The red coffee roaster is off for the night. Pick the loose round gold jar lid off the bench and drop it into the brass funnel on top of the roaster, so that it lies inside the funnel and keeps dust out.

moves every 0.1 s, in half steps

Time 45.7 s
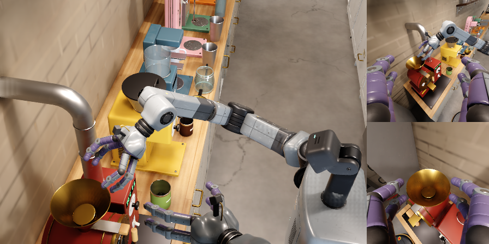C544 R444766474431556455445500584108t522436676i522563676m478563676r478437676e559787560 L505724413446535577584518551151t522588676i522412676m478412676r478588676e542794311

R543478529
R531484520e518502513
R517492511
hold
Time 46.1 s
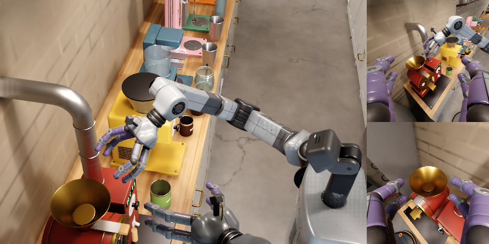C544 R452762479431557455445500584108t522436676i522563676m478563676r478436676e564787564 L505724413446535577584518551151t522588676i522412676m478412676r478588676e542794311

R500502500
hold
hold
hold
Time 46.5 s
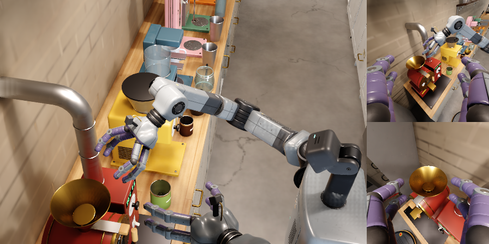C544 R452762479431557455445500584108t522436676i522563676m478563676r478436676e564787564 L505724413446535577584518551151t522588676i522412676m478412676r478588676e542794311

hold
hold
hold
hold
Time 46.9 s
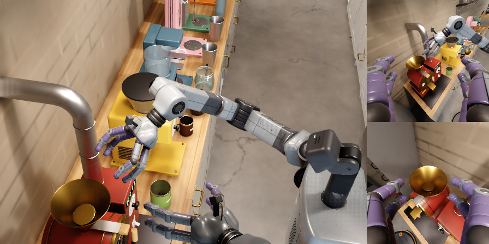C544 R452762479431557455445500584108t522436676i522563676m478563676r478436676e564787564 L505724413446535577584518551151t522588676i522412676m478412676r478588676e542793311

hold
hold
hold
hold
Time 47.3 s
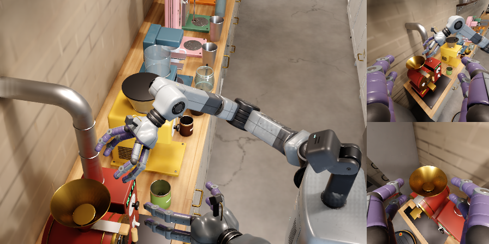C544 R452762479431557455445500584108t522436676i522563676m478563676r478436676e564787564 L505724413446535577584518551151t522588676i522412676m478412676r478588676e542793311

done
